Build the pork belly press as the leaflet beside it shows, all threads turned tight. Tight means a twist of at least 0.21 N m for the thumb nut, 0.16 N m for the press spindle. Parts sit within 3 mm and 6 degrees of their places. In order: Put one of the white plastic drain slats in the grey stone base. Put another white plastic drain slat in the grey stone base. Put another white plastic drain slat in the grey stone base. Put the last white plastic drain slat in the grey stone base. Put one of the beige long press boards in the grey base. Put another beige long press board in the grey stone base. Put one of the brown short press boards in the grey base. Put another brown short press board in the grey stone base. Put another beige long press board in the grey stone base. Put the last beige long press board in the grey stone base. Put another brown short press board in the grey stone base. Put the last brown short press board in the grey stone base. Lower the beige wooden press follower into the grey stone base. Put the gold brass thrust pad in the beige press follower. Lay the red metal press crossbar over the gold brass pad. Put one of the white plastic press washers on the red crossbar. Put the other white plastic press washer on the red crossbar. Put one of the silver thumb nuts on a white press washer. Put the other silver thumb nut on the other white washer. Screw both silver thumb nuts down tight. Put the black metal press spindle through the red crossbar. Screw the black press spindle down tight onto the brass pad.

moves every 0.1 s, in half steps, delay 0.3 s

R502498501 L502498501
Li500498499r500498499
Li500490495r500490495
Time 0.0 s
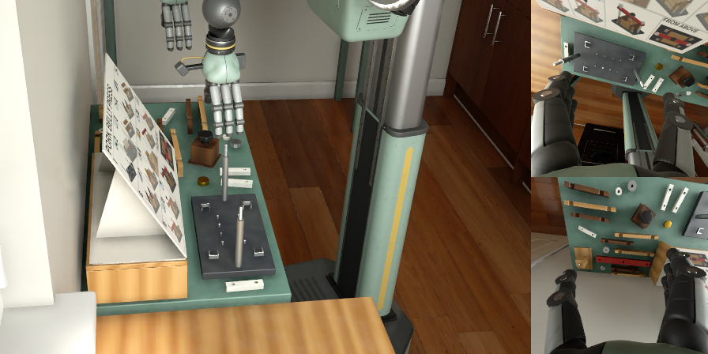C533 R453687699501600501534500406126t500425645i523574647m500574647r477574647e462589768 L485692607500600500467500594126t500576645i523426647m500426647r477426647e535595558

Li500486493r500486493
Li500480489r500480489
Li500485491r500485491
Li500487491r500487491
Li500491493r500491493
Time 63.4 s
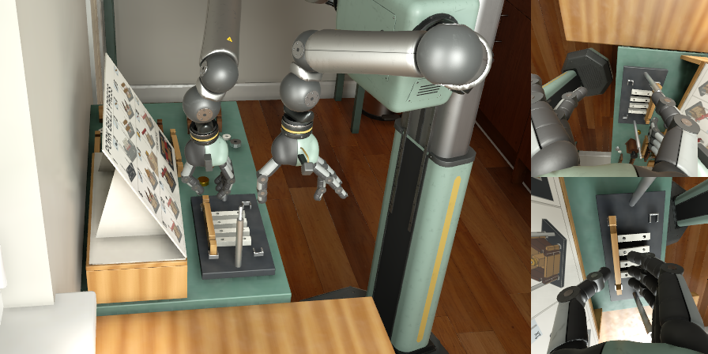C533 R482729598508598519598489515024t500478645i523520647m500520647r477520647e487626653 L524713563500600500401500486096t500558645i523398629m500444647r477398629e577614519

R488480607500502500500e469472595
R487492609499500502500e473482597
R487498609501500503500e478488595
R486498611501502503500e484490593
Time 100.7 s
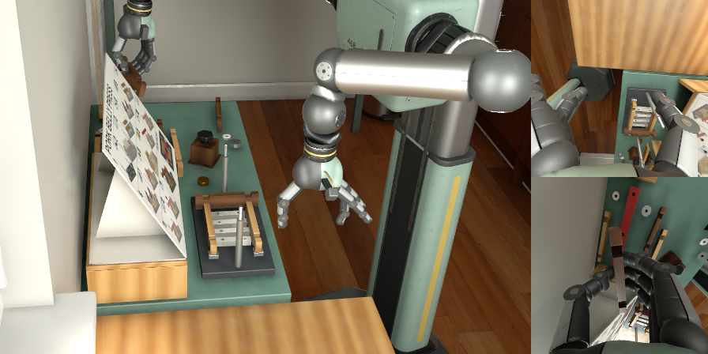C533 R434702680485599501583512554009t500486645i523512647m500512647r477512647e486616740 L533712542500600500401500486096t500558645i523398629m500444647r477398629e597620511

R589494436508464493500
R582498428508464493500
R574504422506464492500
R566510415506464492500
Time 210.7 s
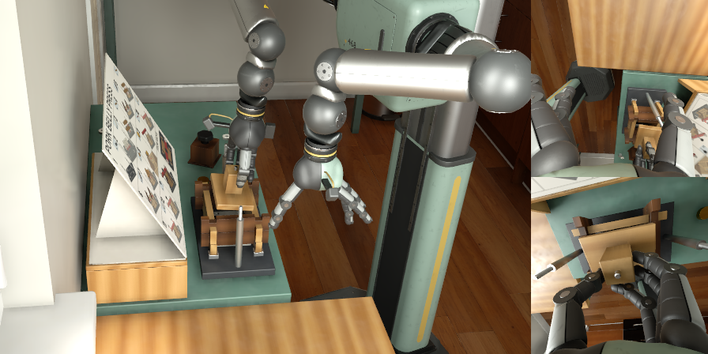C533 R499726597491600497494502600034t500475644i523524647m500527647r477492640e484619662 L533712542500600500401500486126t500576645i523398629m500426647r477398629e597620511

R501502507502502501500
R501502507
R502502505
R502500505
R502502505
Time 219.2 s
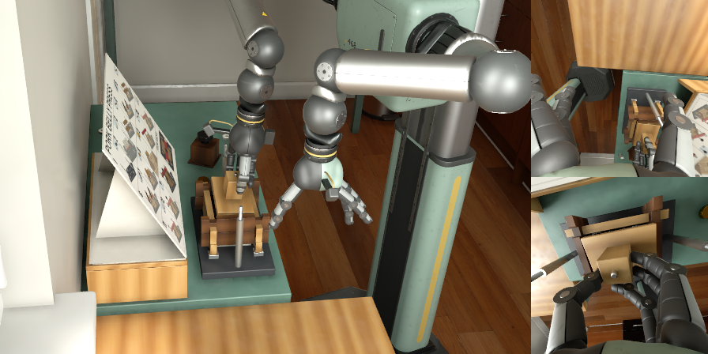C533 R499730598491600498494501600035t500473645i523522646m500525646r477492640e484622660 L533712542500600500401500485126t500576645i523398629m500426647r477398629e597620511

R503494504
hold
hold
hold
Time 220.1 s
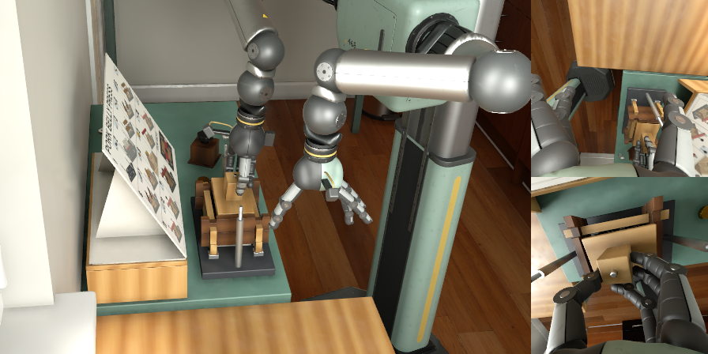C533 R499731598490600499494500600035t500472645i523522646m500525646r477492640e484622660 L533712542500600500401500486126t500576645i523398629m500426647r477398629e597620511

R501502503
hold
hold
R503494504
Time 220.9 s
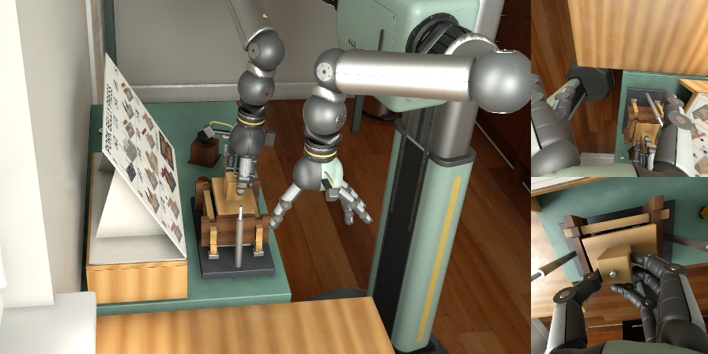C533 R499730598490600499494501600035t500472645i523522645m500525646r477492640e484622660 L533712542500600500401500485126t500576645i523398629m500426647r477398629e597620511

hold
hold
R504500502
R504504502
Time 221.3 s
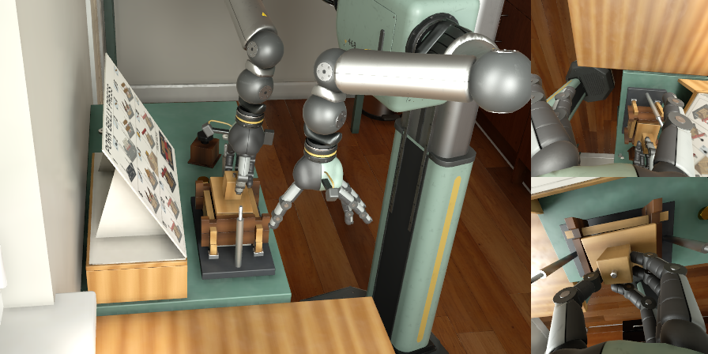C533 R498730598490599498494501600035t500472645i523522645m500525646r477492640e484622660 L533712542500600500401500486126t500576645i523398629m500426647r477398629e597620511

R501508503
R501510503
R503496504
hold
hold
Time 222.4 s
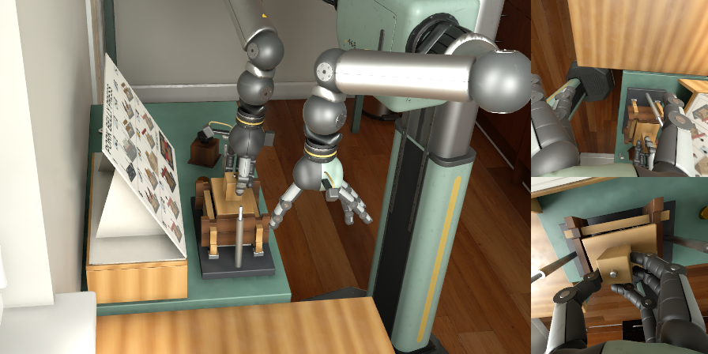C533 R499731598490600499494501600035t500472645i523522645m500525646r477492640e484623660 L533712542500600500401500485126t500576645i523398629m500426647r477398629e597620511

hold
hold
R503494504
R503492504
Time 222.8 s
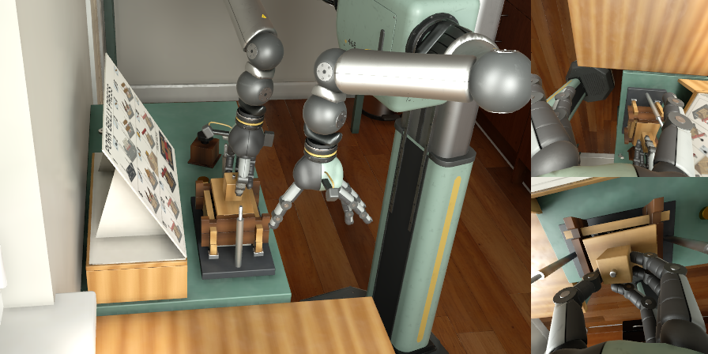C533 R498731598490600499494501600035t500472645i523522645m500525646r477492640e484623660 L533712542500600500401500485126t500576645i523398629m500426647r477398629e597620511

R503492504i500481492m500478492
hold
hold
hold
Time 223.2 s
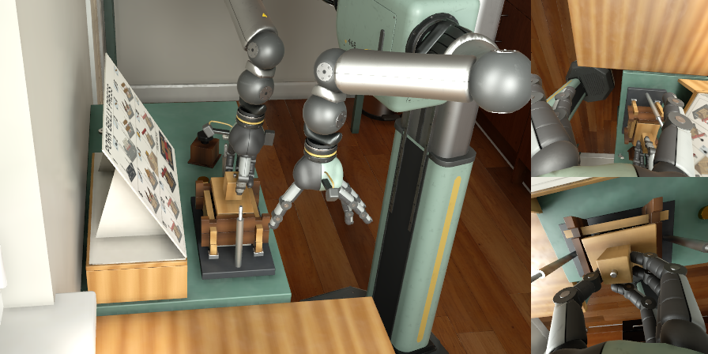C533 R499730598490600499494501600035t500472645i523522645m500525646r477492640e484622660 L533712542500600500401500486126t500576645i523398629m500426647r477398629e597620511

R501500503500498500500
R501504503
R502506501
R504506502
R503508504
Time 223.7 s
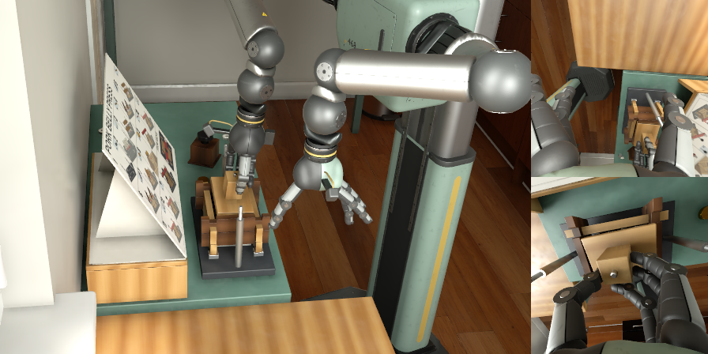C533 R499730598490600498493501600035t500472645i523522645m500525646r477492640e484622660 L533712542500600500401500486126t500576645i523398629m500426647r477398629e597620511

R503496504
hold
hold
hold
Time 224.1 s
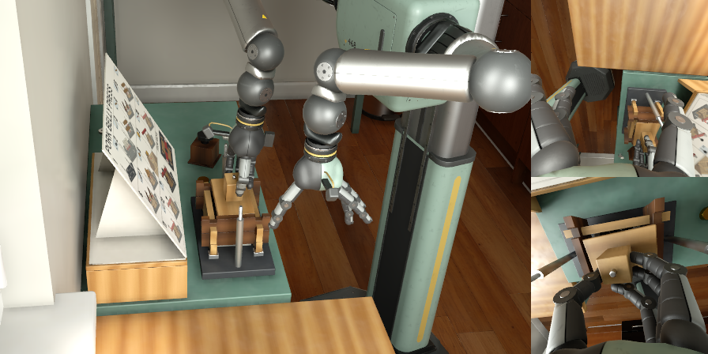C533 R499731598490600499493501600035t500472645i523522645m500525645r477492640e484623660 L533712542500600500401500486126t500576645i523398629m500426647r477398629e597620511

R501498503
hold
R501496503496502500500
R500490504490504497500
R499488506485504494500
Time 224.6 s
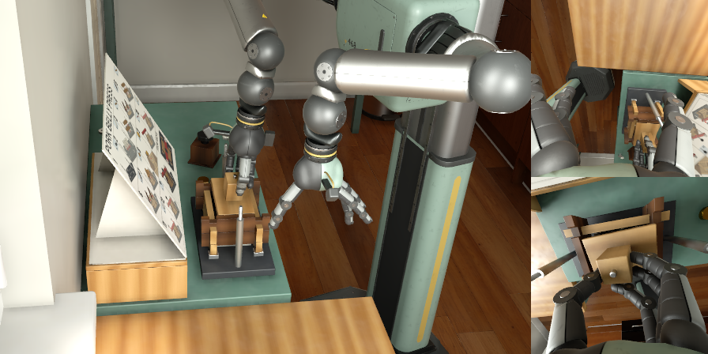C533 R499731598490600499493501600035t500472645i523522645m500525645r477492640e484623660 L533712542500600500401500485126t500576645i523398629m500426647r477398629e597620511

R495488509480504494500
R494490508482504495500
hold
hold
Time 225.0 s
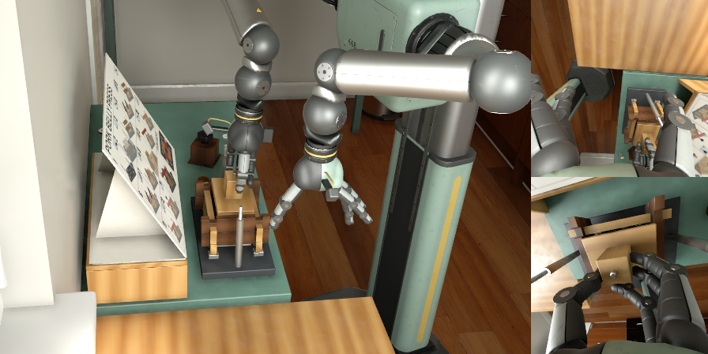C533 R498729598493599489496511599035t500472645i523522645m500525646r477492640e479623668 L533712542500600500401500486126t500576645i523398629m500426647r477398629e597620511

hold
hold
hold
hold
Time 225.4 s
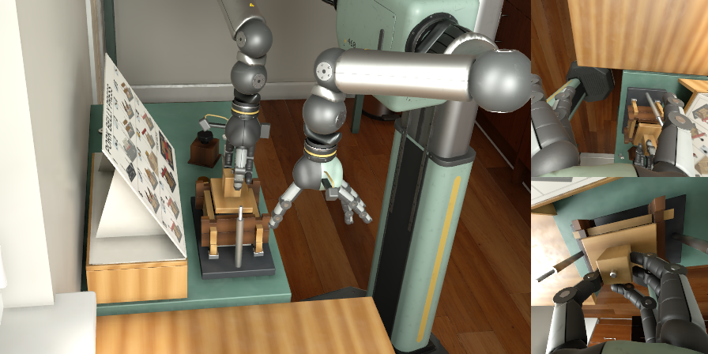C533 R498729598495599485497515599035t500472645i523522645m500525646r477492640e478624671 L534712542500600500401500486126t500576645i523398629m500426647r477398629e597620511

hold
hold
R503500504499500497500
R503502504498500495500
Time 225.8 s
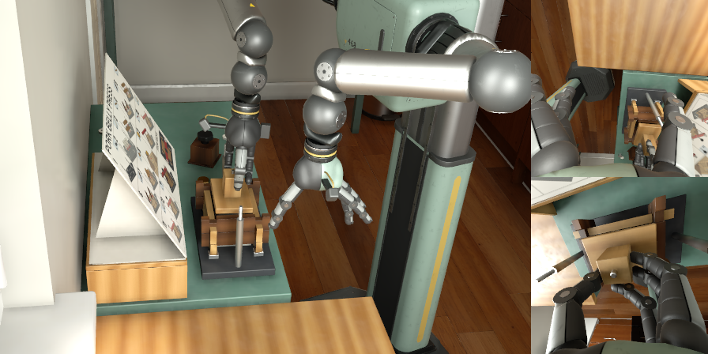C533 R498729598495599485497515599035t500472645i523522645m500525646r477492640e478624671 L533712542500600500401500485126t500576645i523398629m500426647r477398629e597620511

R502504505
R501506503
R501508503
R502508501
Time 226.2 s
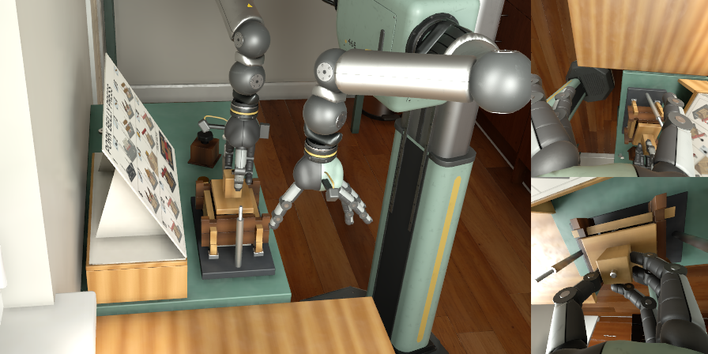C533 R498729599497599485498515599035t500472645i523522645m500525646r477492640e477625672 L533712542500600500401500485126t500576645i523398629m500426647r477398629e597620511

R501508503
R501508503
R501508503
R501508503
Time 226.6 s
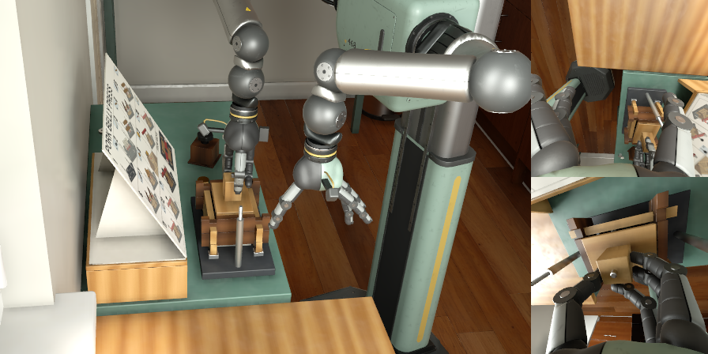C533 R498732599497599485498515599035t500472645i523522645m500525646r477492640e477626672 L534712542500600500401500486126t500576645i523398629m500426647r477398629e597620511

R501508503
R503508504
R503508504
R501508503
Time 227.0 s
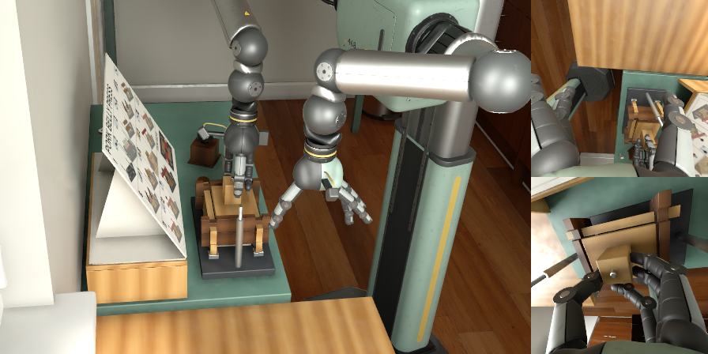C533 R498734598497599485498515599035t500472645i523522645m500525646r477492640e477628671 L533712542500600500401500485126t500576645i523398629m500426647r477398629e597620511

R501508503
R501506503
R501502503
hold
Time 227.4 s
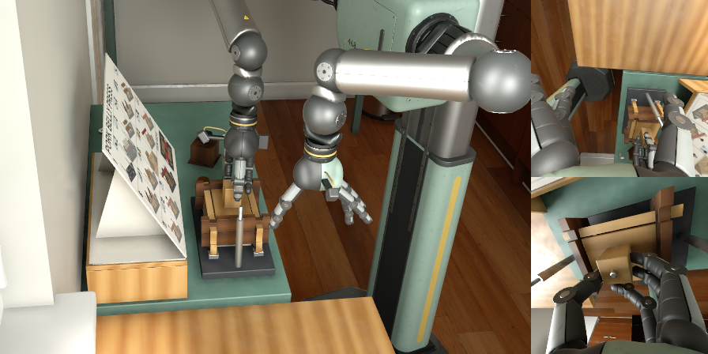C533 R498736599497599485498515599035t500472645i523522645m500525646r477492640e477629671 L533712542500600500401500485126t500576645i523398629m500426647r477398629e597620511

hold
hold
R503502499501500503500
R504504497503500504500
R503506499
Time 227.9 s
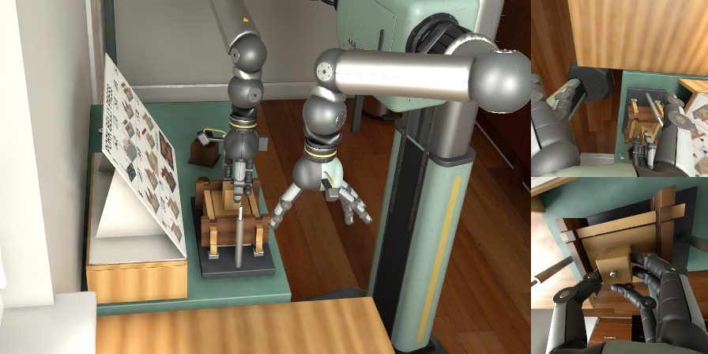C533 R498737599497599485498515599035t500472645i523522645m500525646r477492640e477630671 L533712542500600500401500486126t500576645i523398629m500426647r477398629e597620511

R502506501502500501500
R501508503
R500508504
R500506504
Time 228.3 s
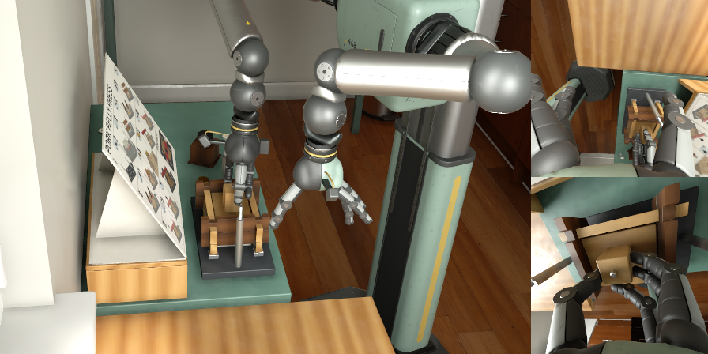C533 R498739598495599486497513599035t500472645i523522645m500525646r477492640e477631668 L534712542500600500401500485126t500576645i523398629m500426647r477398629e597620511

R501506503
R504506502
R504508502
R501508503
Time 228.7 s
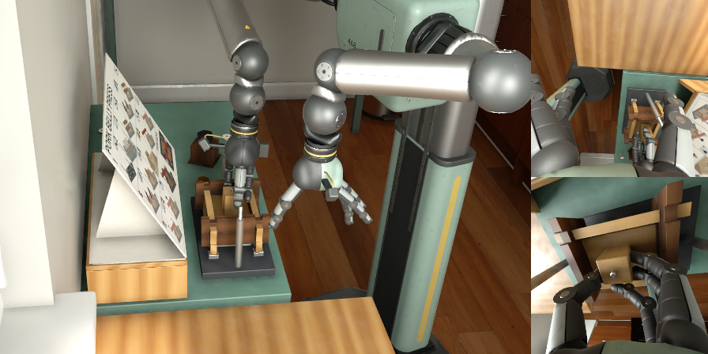C533 R498741598495599487497513599035t500472645i523522645m500525646r477492640e477632668 L533712542500600500401500486126t500576645i523398629m500426647r477398629e597620511

R501506503
R501506503
R501506503
R499506502499500497500
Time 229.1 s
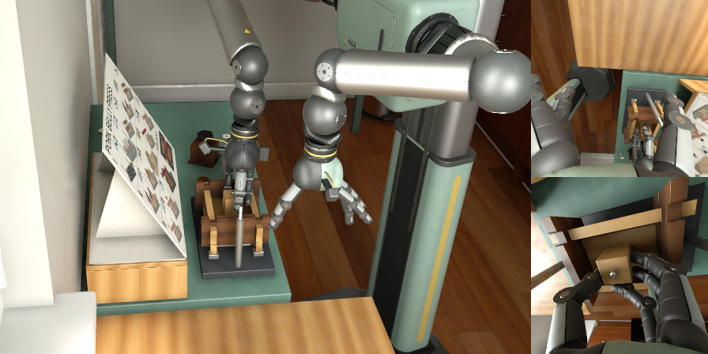C533 R498743598495599487497513599035t500472645i523522645m500525646r477492640e477633667 L533712542500600500401500485126t500576645i523398629m500426647r477398629e597620511

R497506501500500496500
R496506503501500494500
R496506503502500492500
R496506503500500491500
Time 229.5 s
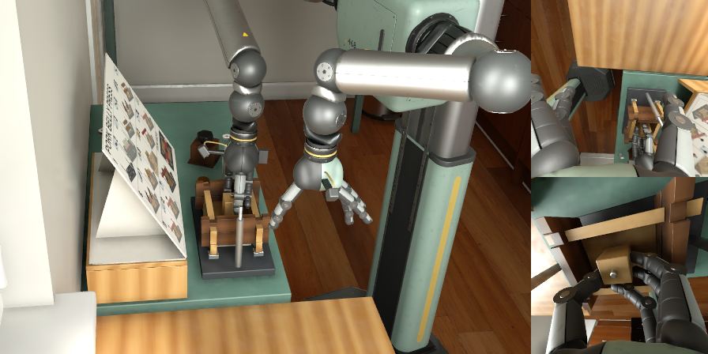C533 R498745598497599487498513599035t500472645i523522645m500525646r477492640e477635667 L534712542500600500401500485126t500576645i523398629m500426647r477398629e597620511

R497506501499500493500
R499506502
R501504503
R501502503
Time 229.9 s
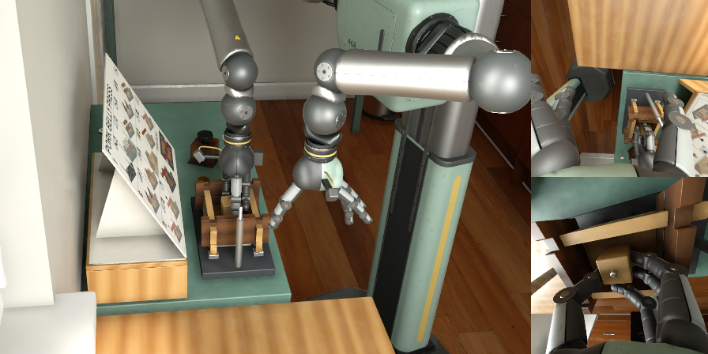C533 R497747598503599488499513599035t500472645i523522645m500525646r477492640e476637669 L533712542500600500401500486126t500576645i523398629m500426647r477398629e597620511

hold
hold
R501498503
hold
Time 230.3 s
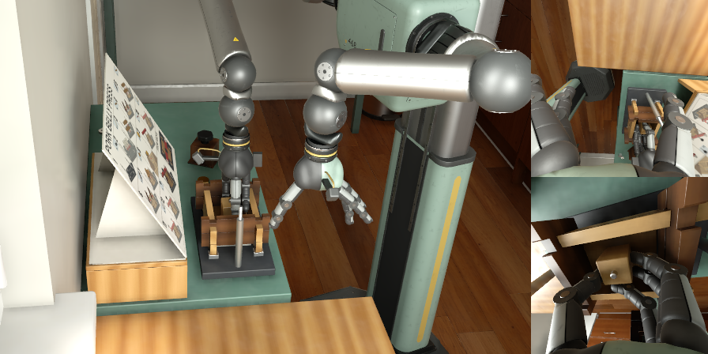C533 R497747598503599487498513599035t500472645i523522645m500525646r477492640e476638668 L534712542500600500401500485126t500576645i523398629m500426647r477398629e597620511

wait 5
R502500505
hold
hold
R501498503
hold
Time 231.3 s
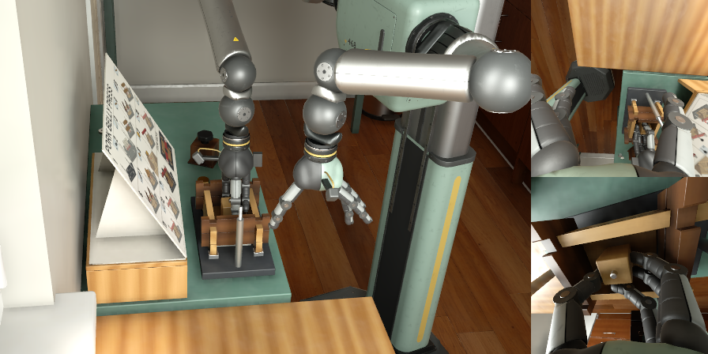C533 R497747598503599487498513599035t500472645i523521645m500525646r477492640e476638669 L534712542500600500401500486126t500576645i523398629m500426647r477398629e597620511

hold
Rt500513497i500490497m500488497
Rt500499500i500499500m500499500
Ri500501500m500501500r500501500
hold
Rt500500499i500501500m500501500r500502501
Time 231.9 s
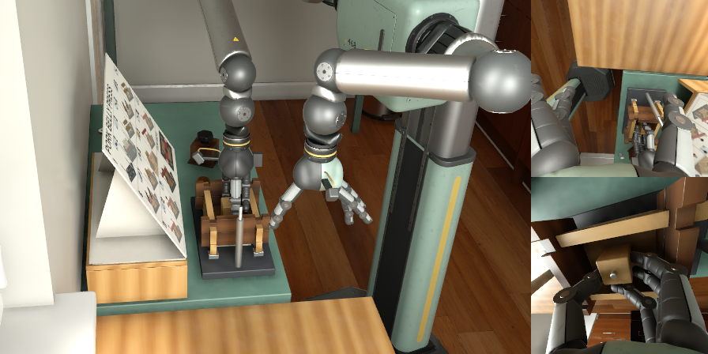C533 R497747598503599488498513599036t500471645i523522645m500525646r477492640e476638669 L534712542500600500401500485126t500576645i523398629m500426647r477398629e597620511

Ri500501500
Rt500496500i500505500m500505500r500506501
Rt500492500i500511501m500510500r500518504
Ri500509501m500509500r500523505
Rt500496500i500508501m500504500r500523505
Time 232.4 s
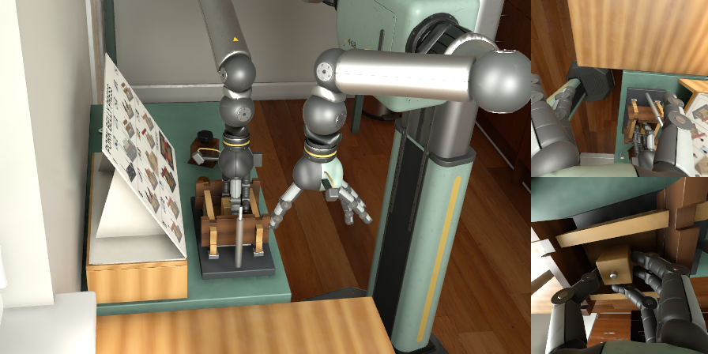C533 R497747598503599488499513599041t500469645i523525645m500528646r477495640e476638669 L533712542500600500401500485126t500576645i523398629m500426647r477398629e597620511

Rt500500499i500506501r500526503
Rt500502500m500498501r500526502
Rt500503500m500497500r500524500
Rm500497500r500518499
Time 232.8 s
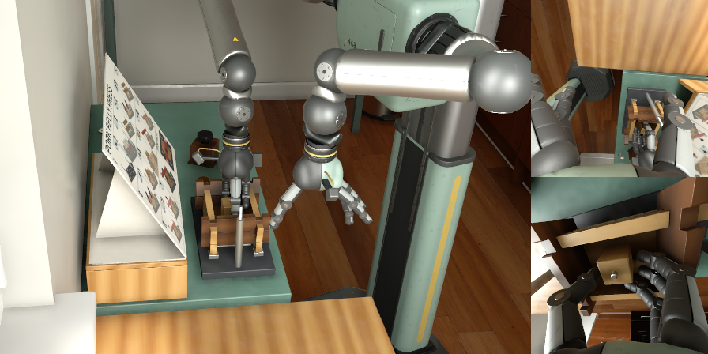C533 R497747598503599488499512599054t500463645i523534646m500535646r477520646e476638669 L533712542500600500401500485126t500576645i523398629m500426647r477398629e597620511

hold
Rr500506500
Rr500501500
Ri500497500m500499500r500499501
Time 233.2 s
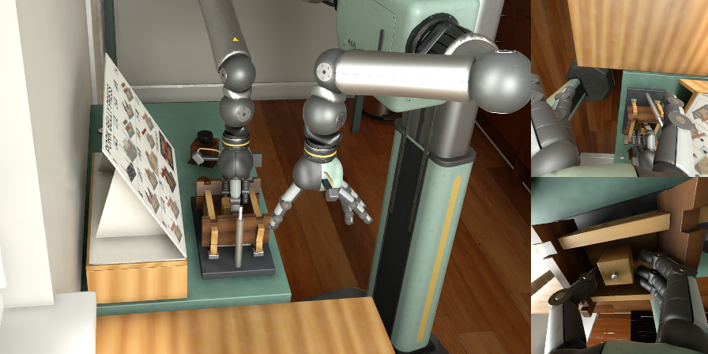C533 R497747598503599488498512599049t500466645i523536647m500533646r477542646e476638669 L533712542500600500401500485126t500576645i523398629m500426647r477398629e597620511

R501498503i500496500r500493501
R502498501r500490501
Rt500507499i500497499m500497500r500497500
Rt500515497i500493499m500492499r500495500
Rt500520495i500490498m500490498r500494499
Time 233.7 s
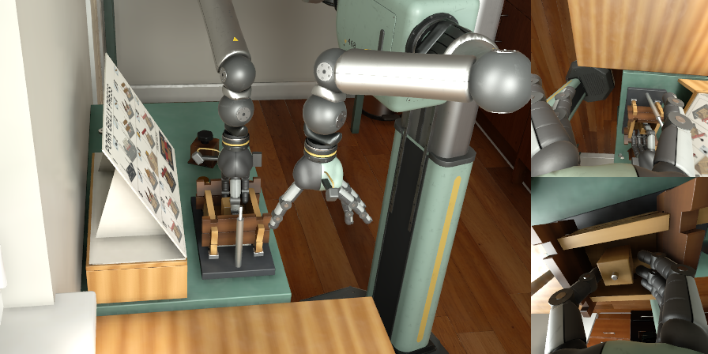C533 R497747598504599488498512599048t500466645i523533647m500532646r477538647e476638668 L533712542500600500401500486126t500576645i523398629m500426647r477398629e597620511

Rt500495501i500501500m500502500r500495500
Rt500491502m500503501r500496500
Rt500489502i500505501
Rt500494500
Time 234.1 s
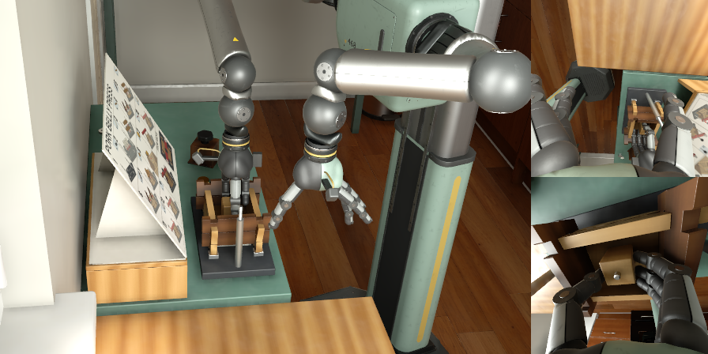C533 R497747598504599488498512599038t500475644i523527646m500530646r477532646e476638668 L533712542500600500401500486126t500576645i523398629m500426647r477398629e597620511

Rt500498500i500501500
Rt500499500i500502500m500501500r500502500
R501498503
R496498503r500503500
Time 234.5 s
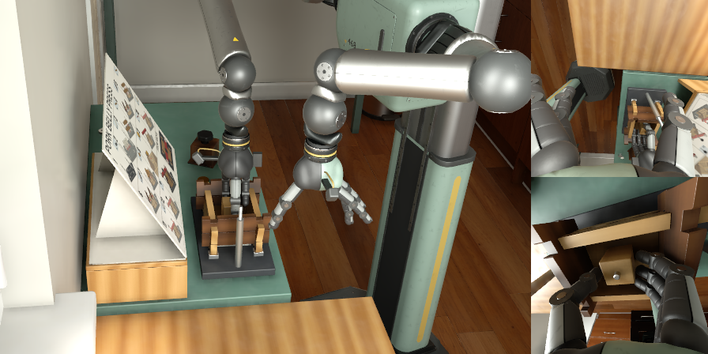C533 R497747598504599488498513599049t500465645i523532647m500532647r477531647e476638668 L533712542500600500401500485126t500576645i523398629m500426647r477398629e597620511

R493496501r500503500
R495488502r500502500
R499478502
R501470503
R504466502
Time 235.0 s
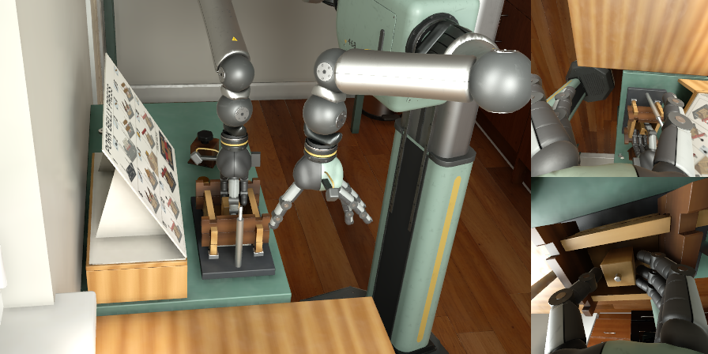C533 R496746597504599487498513599050t500465645i523533647m500533647r477533646e476637669 L533712542500600500401500485126t500576645i523398629m500426647r477398629e597620511

R502466501
R501464503
R501464503
R501466503
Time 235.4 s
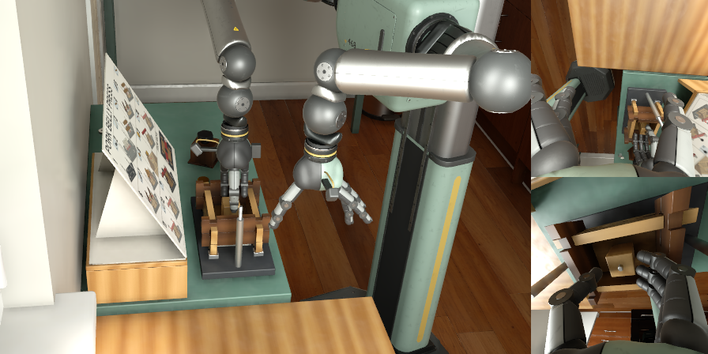C533 R496740597503599487498513599050t500465645i523533647m500533647r477534646e476633670 L534712542500600500401500486126t500576645i523398629m500426647r477398629e597620511

R500470504
R503476504
R502484501
hold
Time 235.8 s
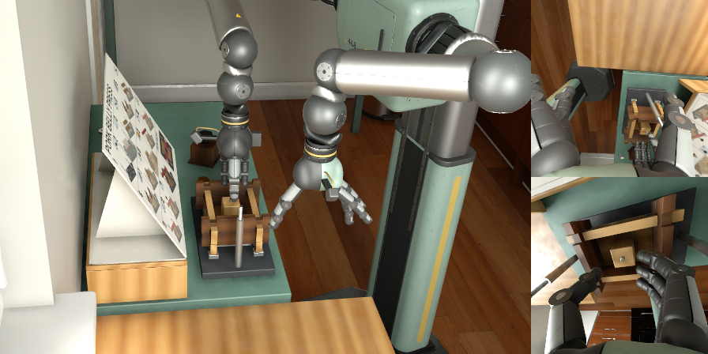C533 R496733597503599487499513599050t500465645i523533647m500533647r477534646e476629672 L533712542500600500401500485126t500576645i523398629m500426647r477398629e597620511

hold
hold
hold
R504512505508492502500t500501500i500499500r500499500
R506526506518486505500
